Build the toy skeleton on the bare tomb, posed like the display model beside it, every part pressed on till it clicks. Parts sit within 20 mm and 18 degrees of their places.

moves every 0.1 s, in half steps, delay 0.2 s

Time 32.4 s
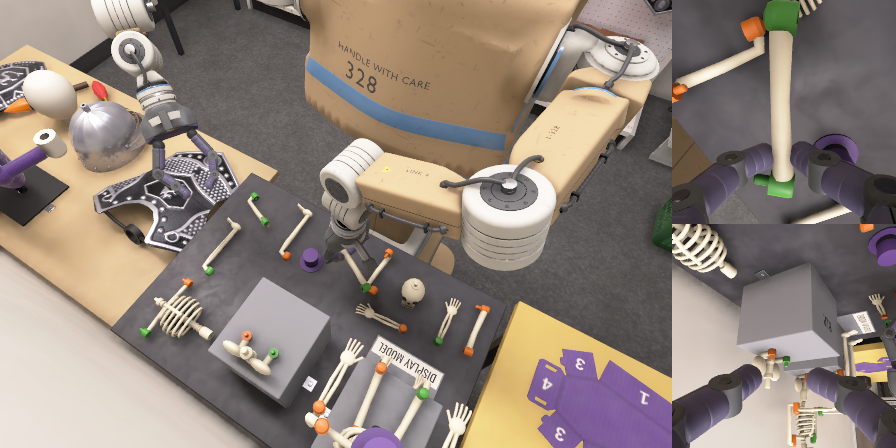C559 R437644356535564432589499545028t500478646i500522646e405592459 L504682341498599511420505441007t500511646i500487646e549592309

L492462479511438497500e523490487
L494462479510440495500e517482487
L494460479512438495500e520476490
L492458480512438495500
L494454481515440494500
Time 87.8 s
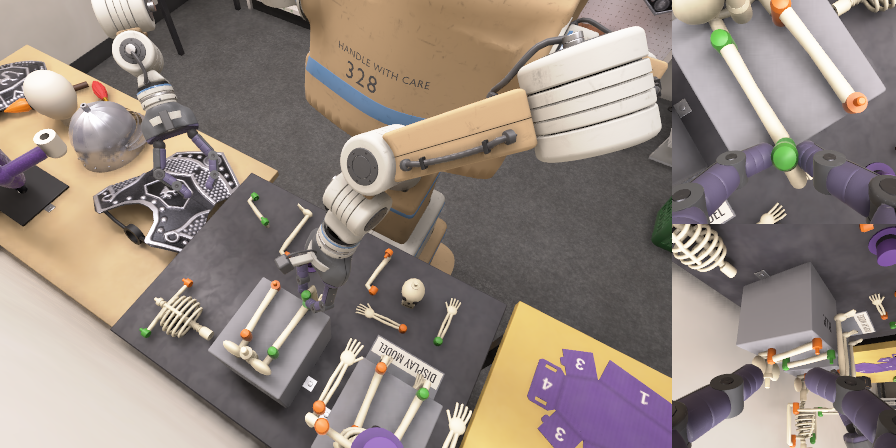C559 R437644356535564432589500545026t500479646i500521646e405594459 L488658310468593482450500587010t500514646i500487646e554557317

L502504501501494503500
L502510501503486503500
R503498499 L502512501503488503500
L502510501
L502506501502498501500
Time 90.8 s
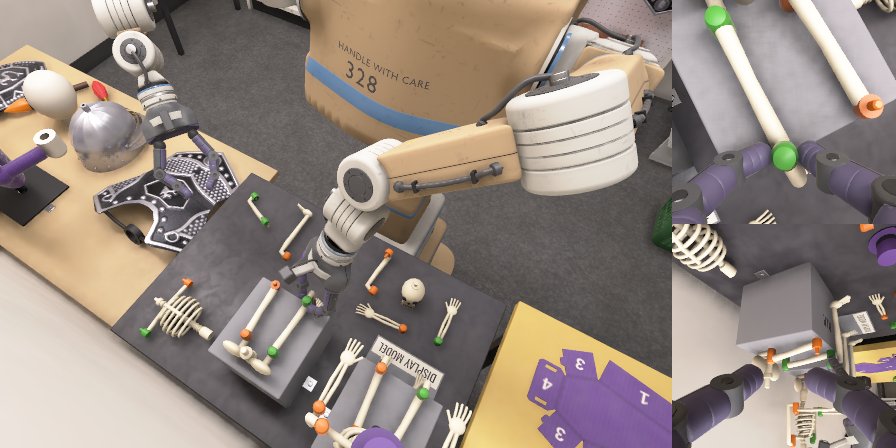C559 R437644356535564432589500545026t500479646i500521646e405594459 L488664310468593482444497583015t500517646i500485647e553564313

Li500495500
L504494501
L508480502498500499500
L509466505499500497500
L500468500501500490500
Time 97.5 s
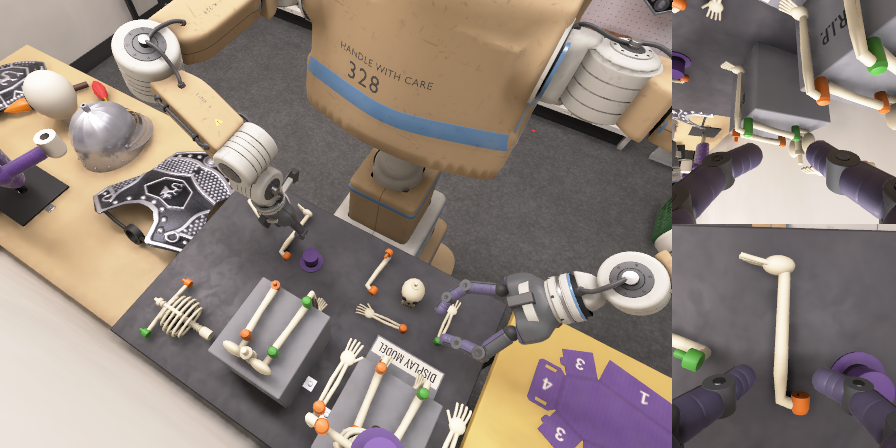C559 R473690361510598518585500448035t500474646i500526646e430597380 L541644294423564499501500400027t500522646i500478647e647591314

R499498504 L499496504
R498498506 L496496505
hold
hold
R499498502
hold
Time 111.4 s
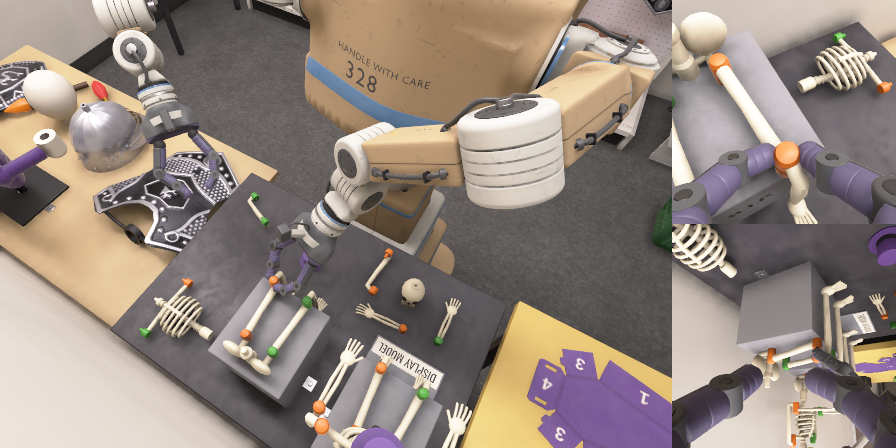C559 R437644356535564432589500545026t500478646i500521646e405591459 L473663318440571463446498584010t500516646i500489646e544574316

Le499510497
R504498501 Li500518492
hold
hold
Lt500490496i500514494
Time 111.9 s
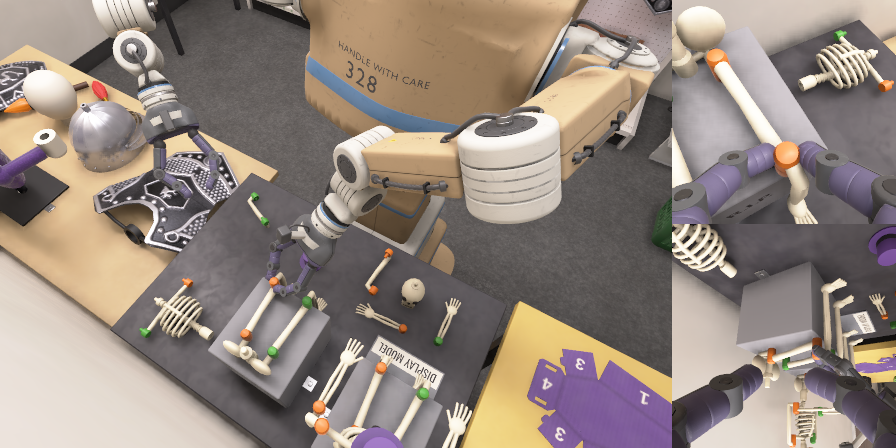C559 R437644356535564432589500545026t500478646i500521646e405591459 L473664318440571463446498584010t500515646i500489646e545577314

Lt500497499i500505498
Lt500501500i500499500
Lt500503500i500497500
Lt500505500i500495500
Lt500509500i500490500
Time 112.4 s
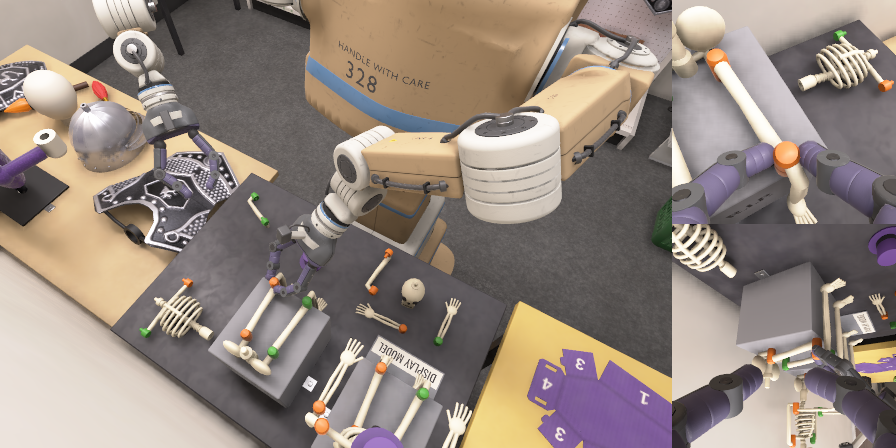C559 R437644356535564432589500545026t500478646i500521646e405591459 L473664318440571463446498584013t500517646i500487647e545577314

Lt500506500
Lt500502500i500494500
L506496502
L513482506498500499500
L518468508499500496500
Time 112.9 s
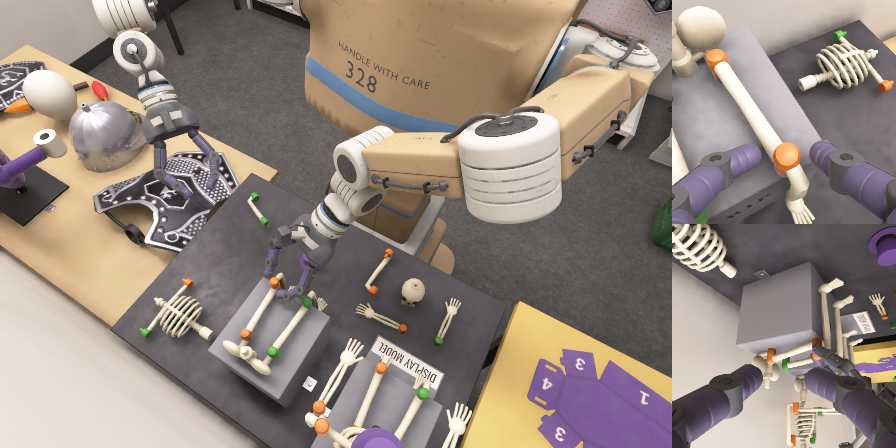C559 R437644356535564432589500545026t500478646i500521646e405591458 L473664318440571463446498584030t500524646i500477647e545577314

L508458501501504485500
L497452491502510475500
L490458491509516467500
L491472495516520465500
L493496502520522471500
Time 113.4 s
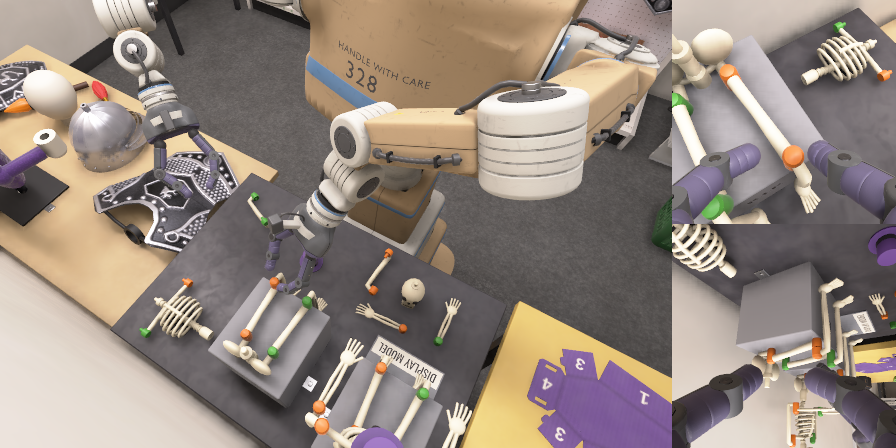C559 R437644356535564432589500545026t500478646i500521646e405591459 L474655318448579467450504587029t500523646i500477647e547569316

L496514505519522479500
L501514504512514489500
hold
hold
hold
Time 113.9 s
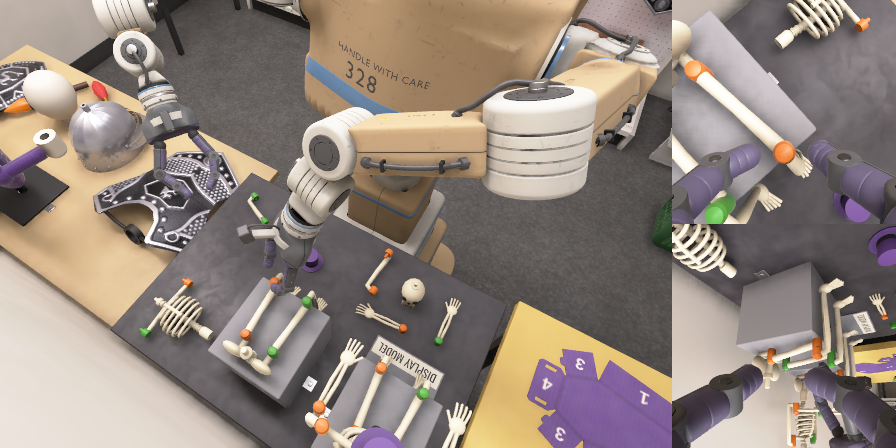C559 R437644356535564432589500545026t500478646i500521646e405591458 L473656319462591486466500594029t500523646i500477647e547568315

L504500499t500496500i500505500
L504502499
Lt500496500i500505500
L502500501t500496500i500505500
L502502501t500496500i500505500
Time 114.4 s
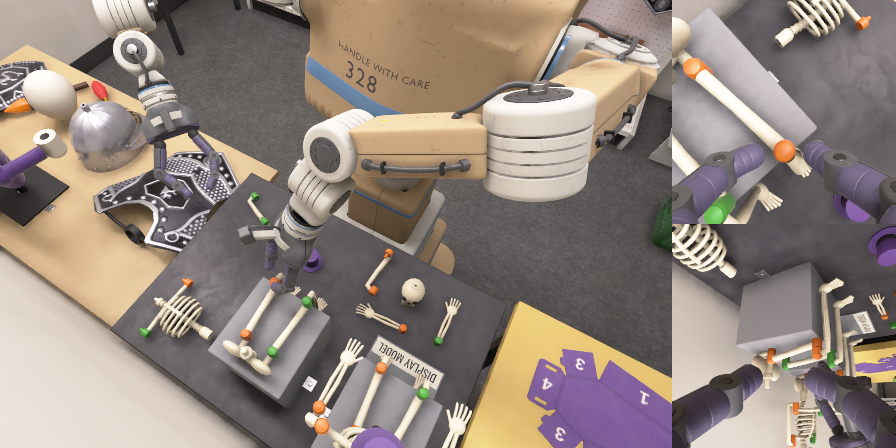C559 R437644356535564432589500545026t500478646i500521646e405591459 L473657318462591486466500594022t500520646i500481647e548569315

L504502501t500496500i500505500
L504502501t500496500i500505500
Lt500496500i500505500
L502500501t500496500i500505500
L504502501t500496500i500506500
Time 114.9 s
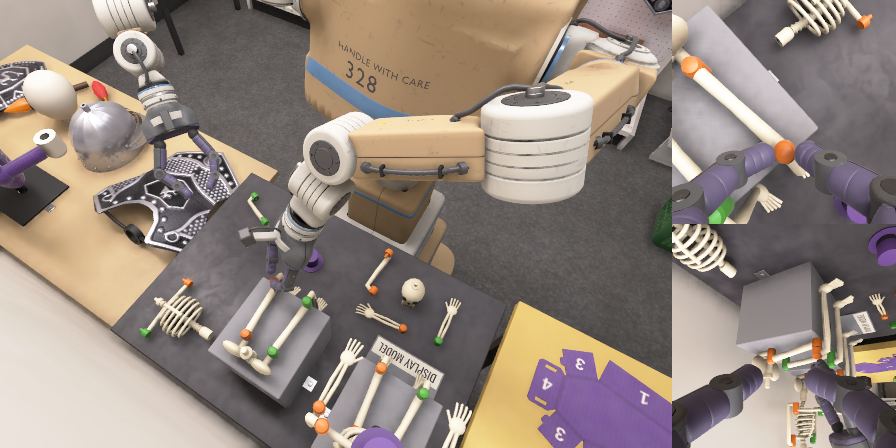C559 R437644356535564432589500545026t500478646i500521646e405591459 L473658318462591486466500594010t500514646i500487647e547569315

L504502501t500496500i500506500
L504502501t500496500
L504506501t500496500
L503510503t500499500i500502499
L503516503t500490495i500516492
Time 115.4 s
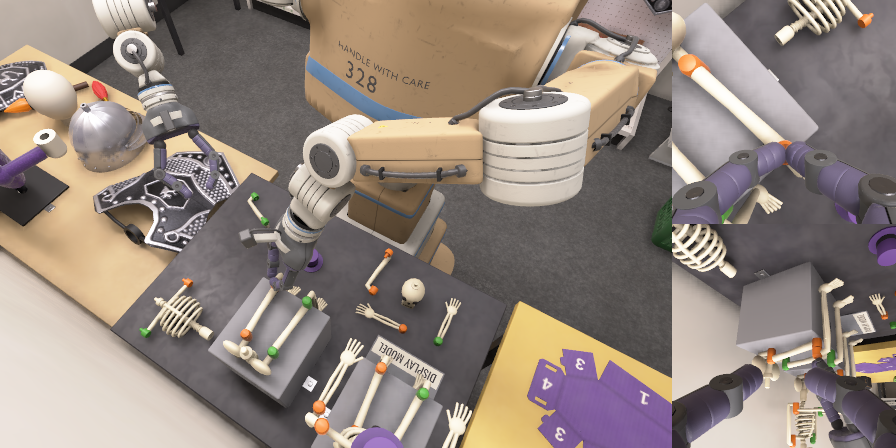C559 R437644356535564432589500545026t500478646i500521646e405591459 L473659318462591486466500594000t500509646i500494647e547570315

L503520503t500495497i500509496
L503524505t500498499i500506499
L503528505t500495498i500509497
L504530508i500509498
L504528508
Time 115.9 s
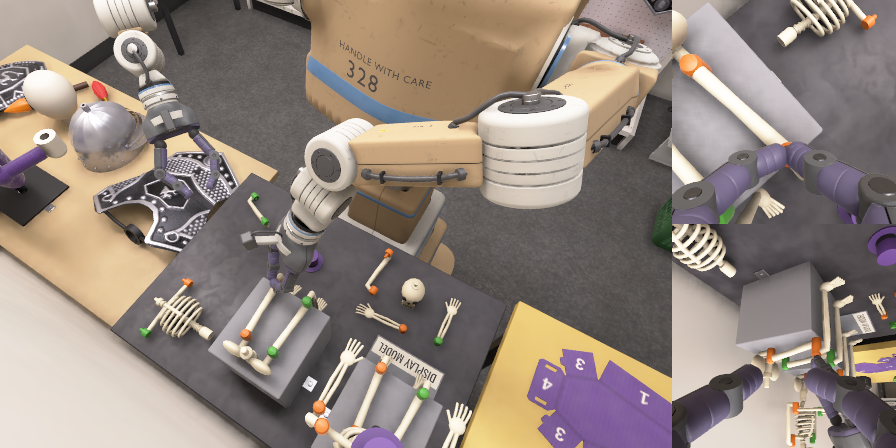C559 R437644356535564432589500545026t500478646i500521646e405591458 L473660318461591485465501594000t500509646i500495645e547571315

hold
hold
R480512485503498509500t500493500i500507500 L503496503501500498500t500494498i500508499
R455528471506494519500 L504466499502496501500t500499499i500502500
R440540459508492526500 L511454491509486505500t500508500i500491500
R435548454509490530500e489486425 L525458487519474506500t500513500i500483500
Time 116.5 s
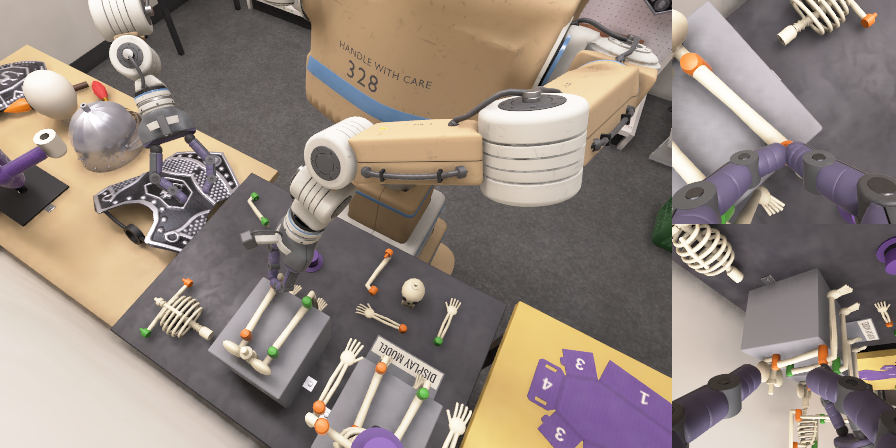C559 R434647354533567433588503547031t500475646i500523646e404590456 L473659318461591485465501594000t500508646i500496646e547571315

R431556446512486533500 L535470484529464509500t500513500i500483501
R429564441515484538500 L538476481534456511500
R435574441517480539500 L539480477537454510500
R441580441519476538500 L543478478539452509500
R458578447521476534500 L542480480539452509500
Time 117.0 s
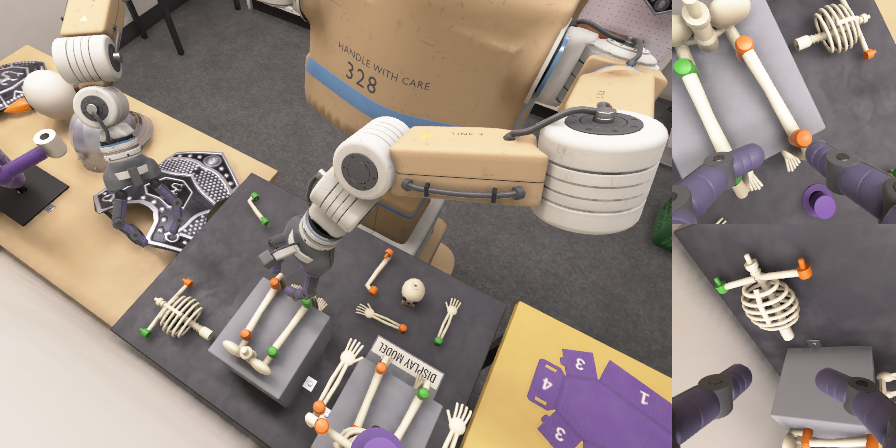C559 R414664340519582445577522560040t500471646i500528646e402588434 L480650313457590493439477576027t500522646i500479646e558568307

R475576454519474531500 L544480481537452508500
R491570463519474527500 L547482479539452509500
R504556476517480520500 L547482479539452509500
R508534488509488511500 L549484480539452509500
L550486481539452509500
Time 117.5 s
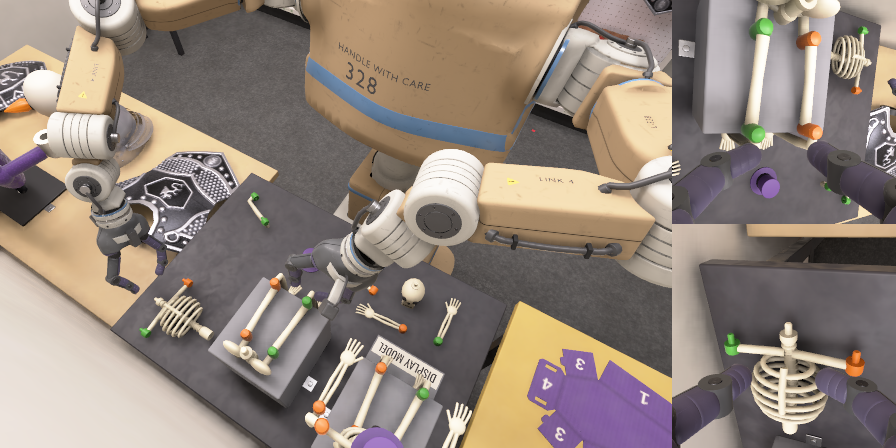C559 R405685327507593465553526581040t500471646i500528646e410592403 L491645307450586505418451528028t500523646i500478647e577573297

L550488483539452509500
L552488481540452507500e577522496
L554492482540454507500
L554494482540454507500
L558496483540452507500
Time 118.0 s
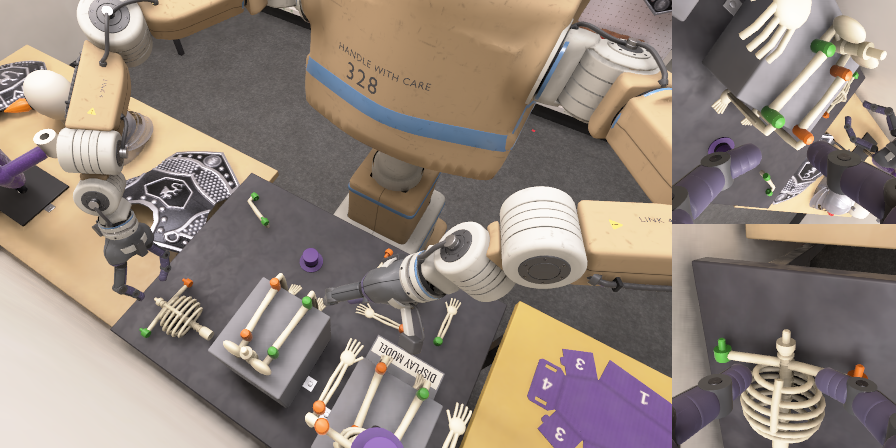C559 R406688326505594467550526583040t500471646i500528646e413595398 L504642302440579511422445470028t500523646i500478647e599580293

L560496484540452507500
L561498486540452507500
L563502489540452507500
L562502491538454506500
L564504491539454504500
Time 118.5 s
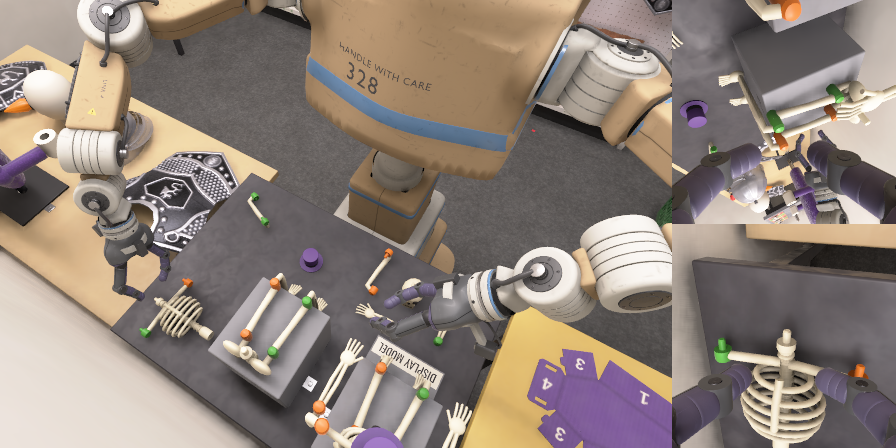C559 R406688326505594467550526583040t500471646i500528646e413595398 L520642297430570509452462421028t500523646i500478647e622588298

L561504494536456505500
L556504497532460504500
L551504500528464503500
L542504501522472503500
L523502501512484502500
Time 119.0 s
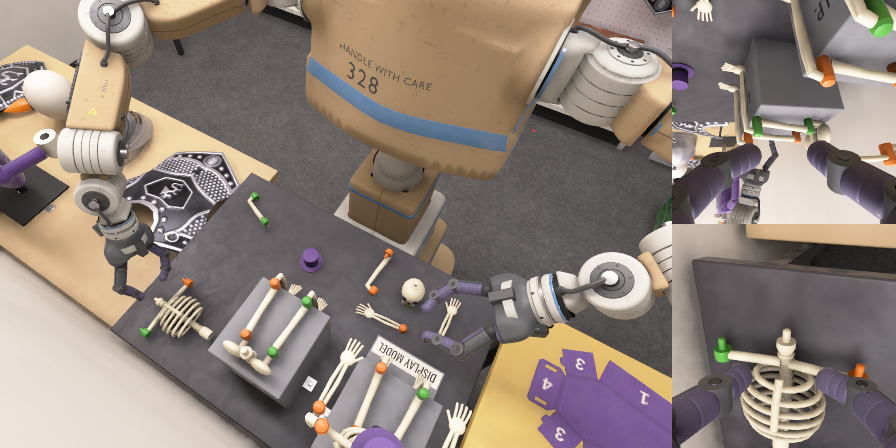C559 R406688326505594467550526583040t500471646i500528646e413595398 L537643294424565501492492401028t500523646i500478647e641592309

R499498502
hold
hold
hold
hold
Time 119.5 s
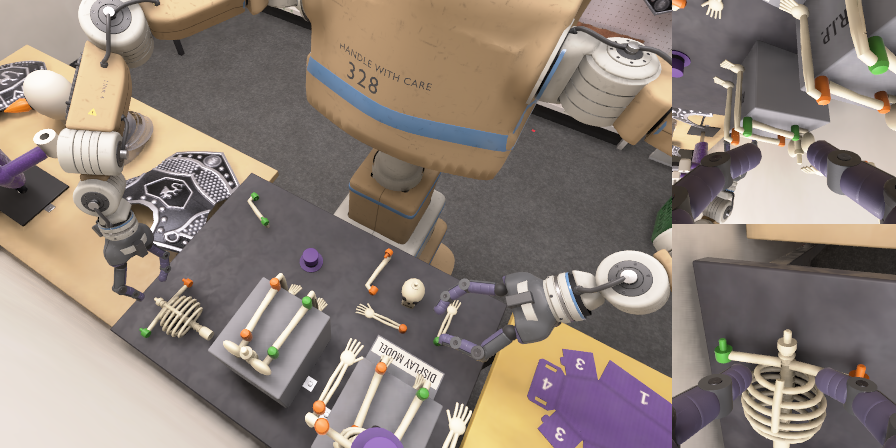C559 R406688326505594467550526583040t500471646i500528646e414595398 L541644294423564499502500400028t500523646i500478647e647593314

R498496506 L499496504
R498498506 L498496506
hold
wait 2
R503520497502500501500t500505500i500496500
R503544490
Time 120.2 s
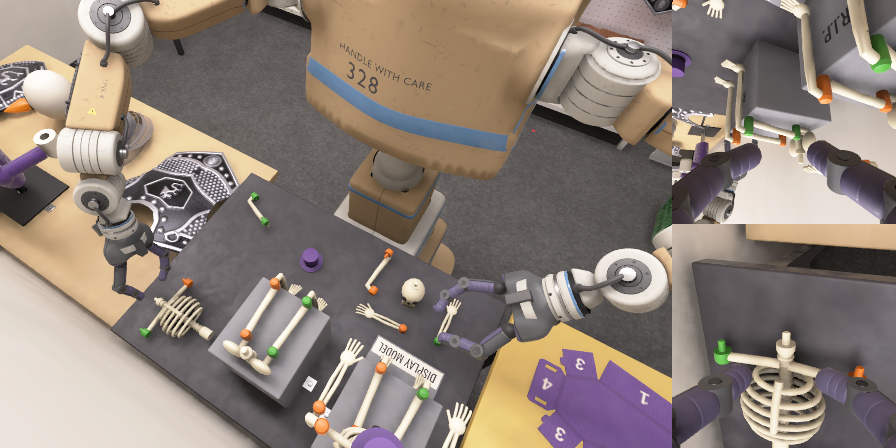C559 R405688326505594467550526583040t500471646i500528646e413595398 L541644294423564499502500400028t500523646i500478647e647593314

R504548489i500496500
R503540490t500505500i500496500
R502530492t500505500i500496500
R503520497i500496500
R503510499t500505500i500496500
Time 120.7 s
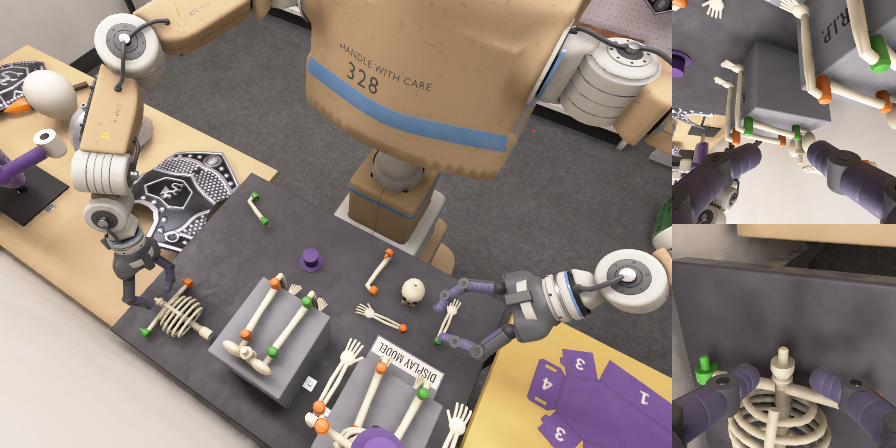C559 R406698324505595468550525583030t500477646i500524646e418602392 L541644294423564499502500400028t500523646i500478647e647593314

Rt500504500i500496500
Rt500504500i500496500
R499496504t500505500i500496500
Ri500496500
Rt500505500i500499500
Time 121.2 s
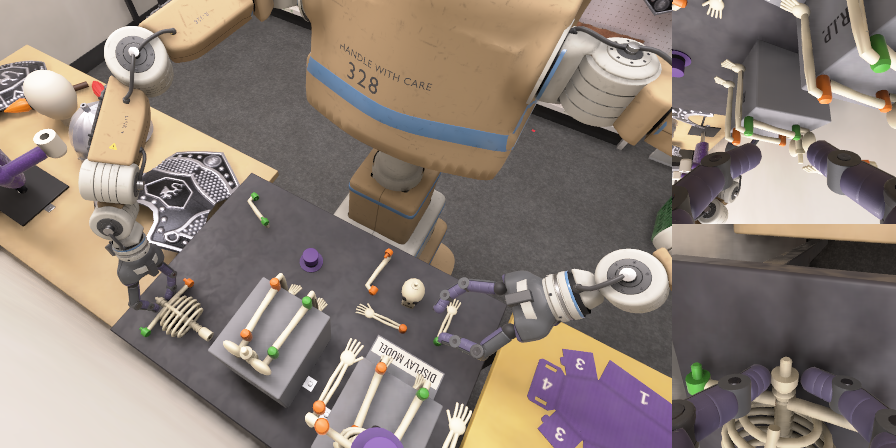C559 R407701323505595468550526583017t500484646i500518646e420605391 L541644294423564499502500400028t500523646i500478647e647593314

R501494503t500505498i500491497
R504484501506500508500t500511494i500482492
R506468500511500518500t500515492i500474488
R511452497519500527500
R515440494523500533500t500515493
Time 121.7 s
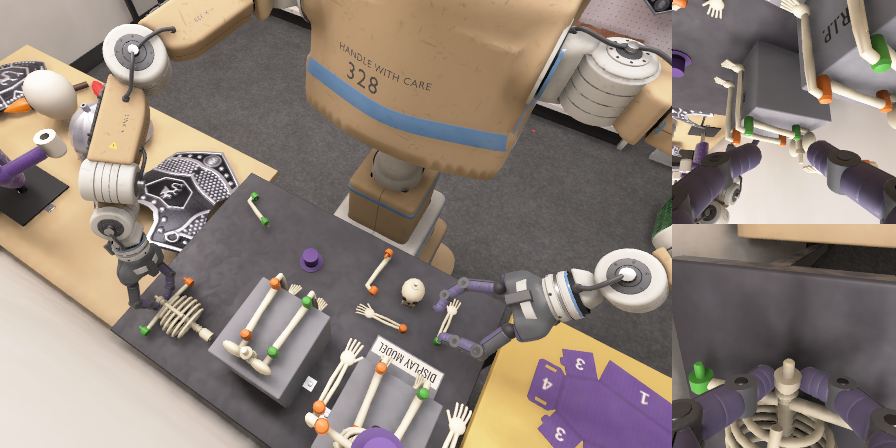C559 R407699322501596471548525584011t500488645i500516646e420604390 L541644294423564499502500400028t500523646i500478647e647593314

R517426493528500543500
R517414493533496548500
R503414503529482545500e581476446
R490424511524466535500
R488446511517450525500
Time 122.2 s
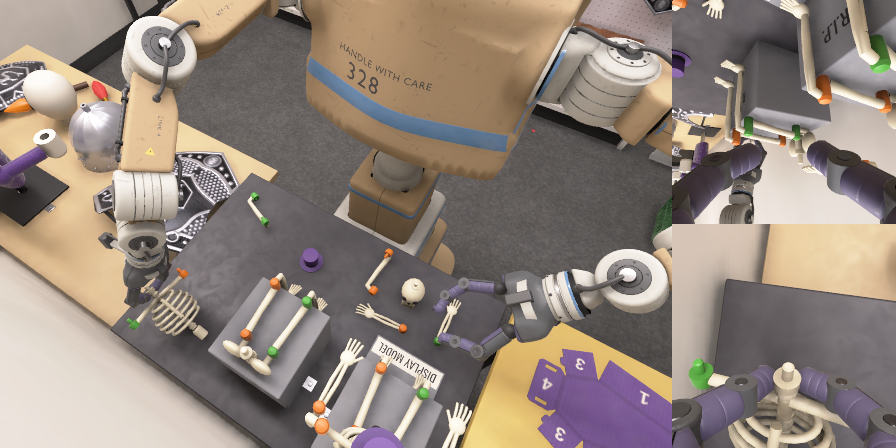C559 R409681320466594493537520591010t500488645i500515646e436592376 L541644294423564499502500400028t500523646i500478647e647593314

R497462497509440518500e472466520
R515464480501436515500e467474523
R530458466497438516500e474478521
R543448459491440520500e486468517
R551440453488440523500
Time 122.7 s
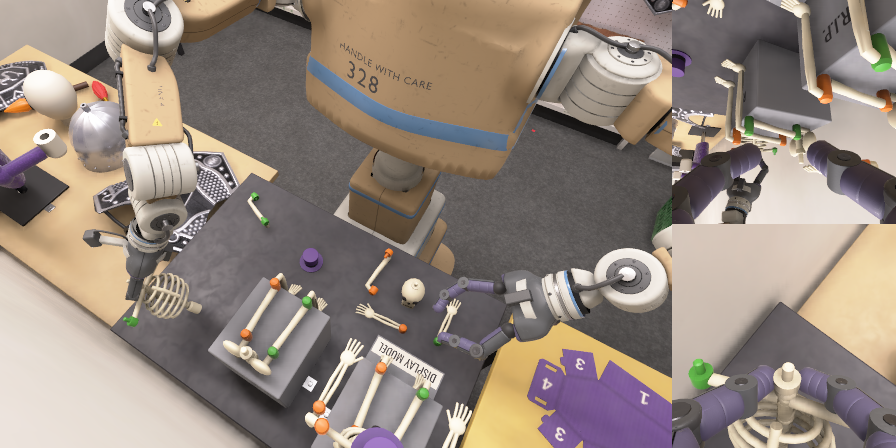C559 R409667318453586479484514598010t500488645i500515646e434582378 L541644294423564499502500400028t500523646i500478647e647593314

R556430451484444524500
R562422451481446525500
R565418454481450527500
R568416459478454529500
R570416466476460528500
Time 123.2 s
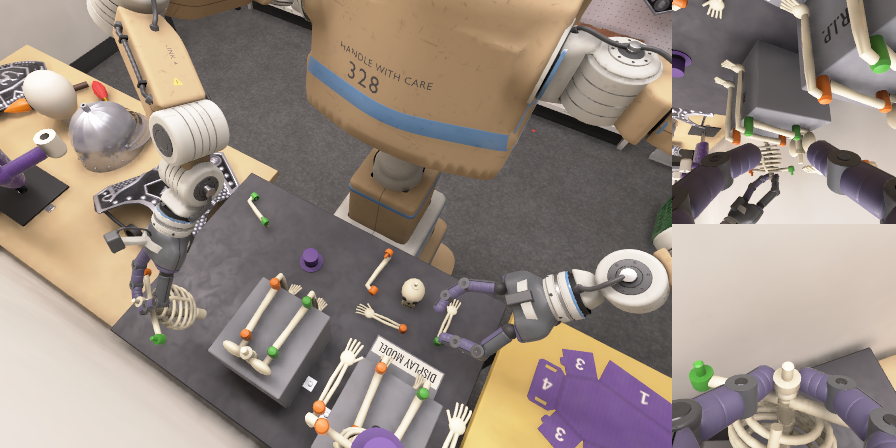C559 R424649303454569444433515572010t500488645i500515646e433571382 L541644294423564499502500400028t500523646i500478647e647593314

R573416471476464528500
R574416473476468528500
R576416479475472525500
R577424483476476524500
R573436488479480520500e545478490
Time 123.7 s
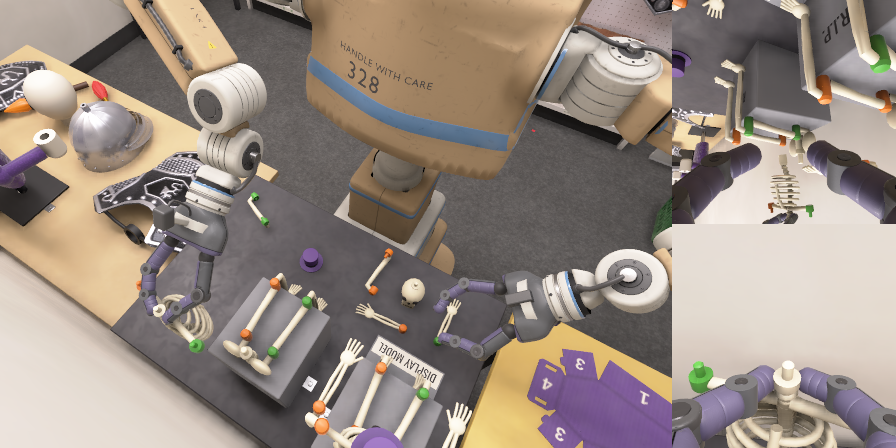C559 R445625292464542417409505542010t500488645i500515646e438561382 L541644294423564499502500400028t500523646i500478647e647593314

R569452489482484515500
R562472491488490511500
R544496493492494506500
R524514497
R508512501498498499500
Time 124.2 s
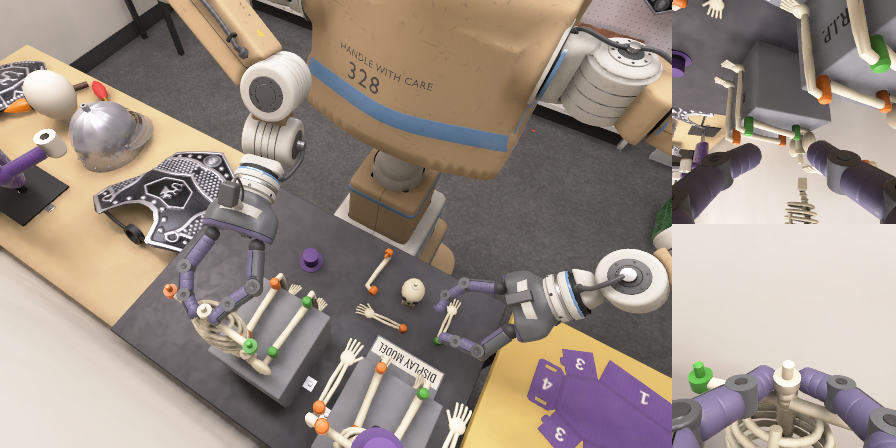C559 R464612288472523407404496528010t500488645i500515646e450556379 L541644294423564499502500400028t500523646i500478647e647593314

R501504504
hold
hold
R499504504505500497500
R497510503510498495500
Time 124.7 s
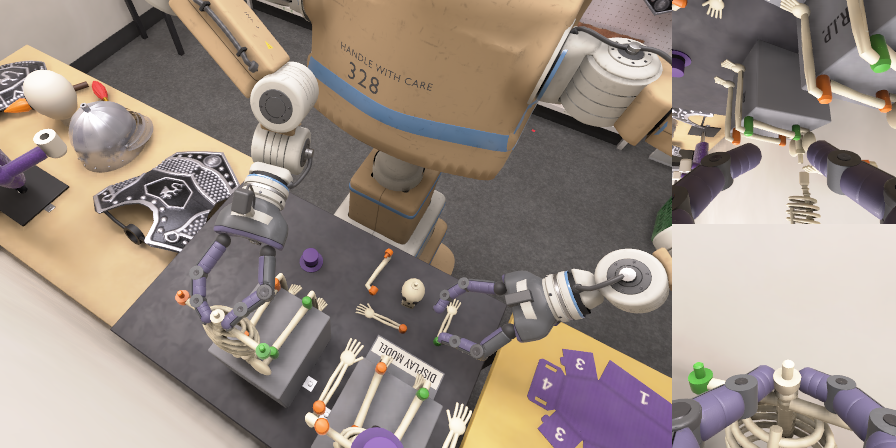C559 R466615287473522406404496527010t500488645i500515646e452559377 L541644294423564499502500400028t500523646i500478647e647593314

R497510503
R499510504
R501504504501500498500
hold
hold
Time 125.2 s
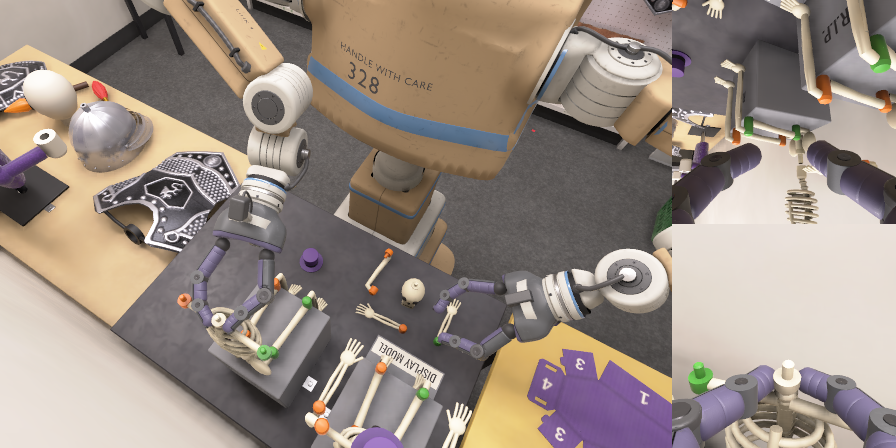C559 R465618287475527407403497526010t500488645i500515646e451559377 L541644294423564499502500400028t500523646i500478647e647593314

hold
R500500506
R499500508
R500502506
R501504504
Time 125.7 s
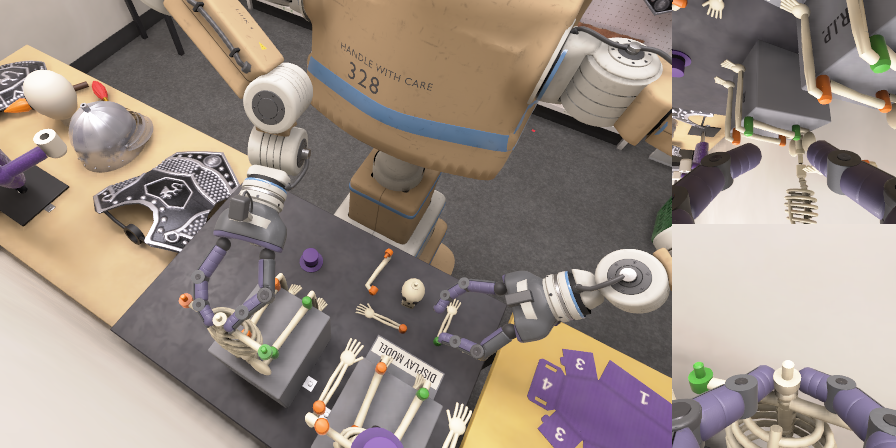C559 R466619288475527407403498526010t500488645i500515646e450559378 L541644294423564499502500400028t500523646i500478647e647593314

R501506504
R499504504
hold
R501498504
hold
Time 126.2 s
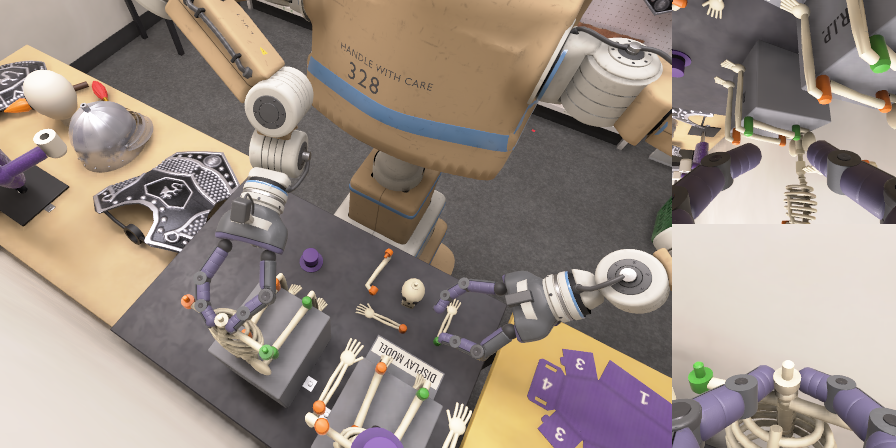C559 R465620288475527407403498526010t500488645i500515646e450560377 L541644294423564499502500400028t500523646i500478647e647593314

hold
R499502504
R499506504
R499506504
R501506504
R501506504
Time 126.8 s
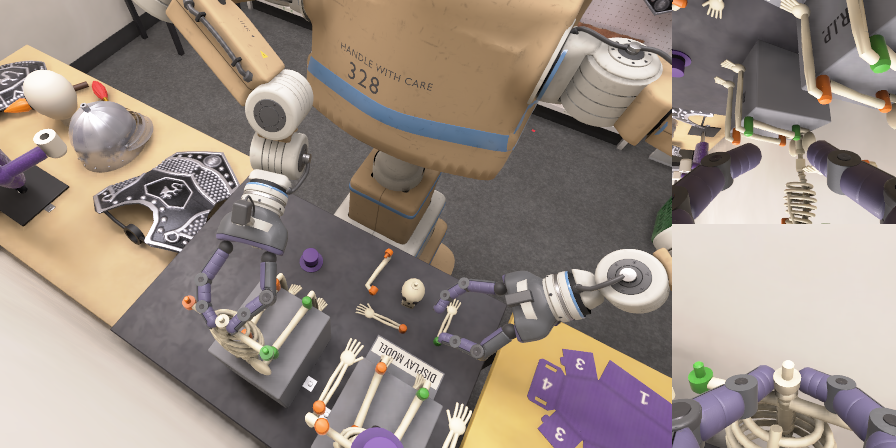C559 R465622288475527407403498526010t500488645i500515646e450561377 L541644294423564499502500400028t500523646i500478647e647593314

R499506504
R499502504
hold
hold
R501498504t500508497i500487495
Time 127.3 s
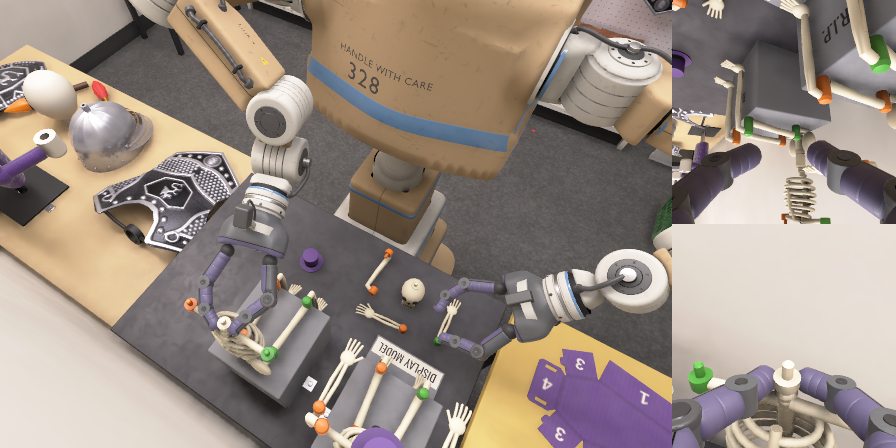C559 R466624288475527407403498526010t500488645i500515646e450562376 L541644294423564499502500400028t500523646i500478647e647593314

Rt500499500i500499500
Rt500498500i500502500
Rt500496500i500504500
Rt500493500i500506500
Rt500492500i500507500
Ri500503500
Rt500498500
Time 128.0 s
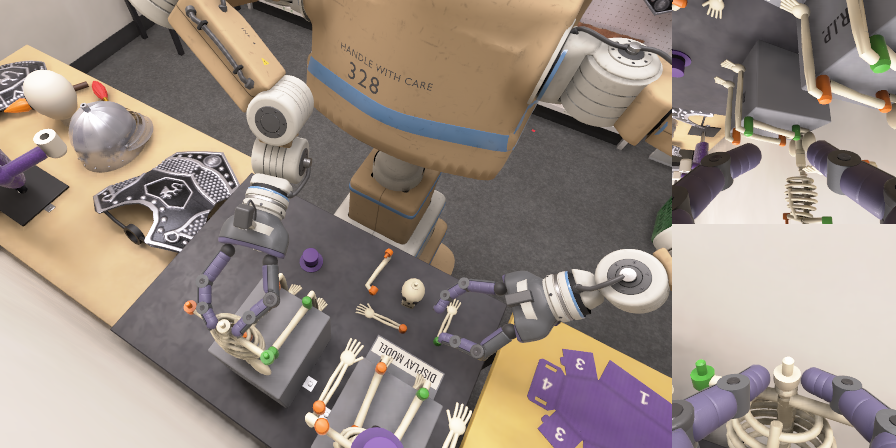C559 R466624288475527407403498526022t500481646i500520646e451562376 L541644294423564499502500400028t500523646i500478647e647593314

R501494511
R505490525
R507480530506502502500
R506464527516504503500
R500456521526508504500
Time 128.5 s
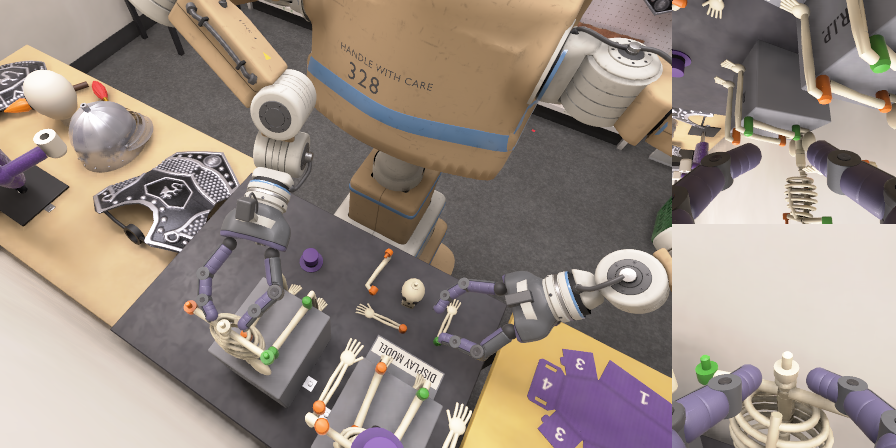C559 R466623291475528407403497526027t500478646i500522646e450562376 L541644294423564499502500400028t500523646i500478647e647593314

R489458515535512503500
R485468508543512497500
R490476505549508491500
R497482501550502483500
R508488494545492477500
